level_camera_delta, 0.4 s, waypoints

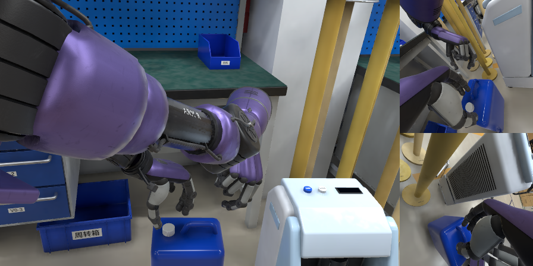R 133 742 994, -48 87 14, 39 35 -85, 60, tips 26 39 217, 42 125 219, 11 125 219, -17 71 116, -37 68 104. L -53 746 866, 2 100 0, -70 2 -72, 80, tips 27 -29 218, 42 -135 220, 11 -135 219, -18 -70 116, -38 -68 104. Camera 1249, 3 46 89, 100 -6 0

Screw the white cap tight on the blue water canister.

R512484522505493497501t500500500m500500500r500500500l500500500 L504483477499499502501t500500500i500500500m500500500r500500500l500500500
